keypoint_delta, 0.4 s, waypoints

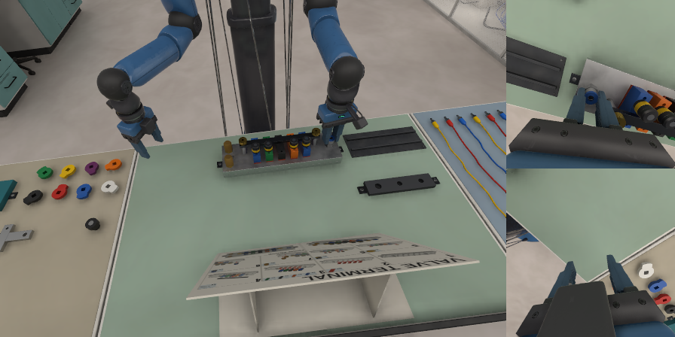R -358 572 529, 0 100 0, -39 0 -92, 60. L 196 595 549, 0 100 0, -97 0 -25, 23. Base. Camera 659, -6 80 60, 100 7 0

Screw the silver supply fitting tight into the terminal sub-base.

R500500500500500500500500500 L500500500486500496515501504 B500500500
